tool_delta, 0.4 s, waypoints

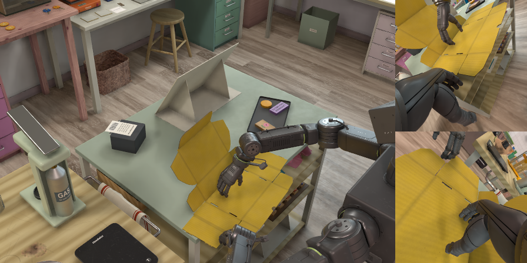R 146 1205 1161, 7 98 20, -76 18 -62, 59, tips 13 3 105, 18 75 105, 3 76 105, -10 76 102, -23 78 91. L 140 1224 902, 11 99 -1, 32 -5 -94, 61, tips 13 -3 104, 18 -76 105, 3 -76 105, -10 -76 102, -23 -79 90. Base. Camera 2027, 1 62 78, 100 -1 0

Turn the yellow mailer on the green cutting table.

R500498502501500500499t500500500i500499500m500500500r500500500l500500500 L495497501501500499501t500500500i500500500m500500500r499498500l500504501 B500500500
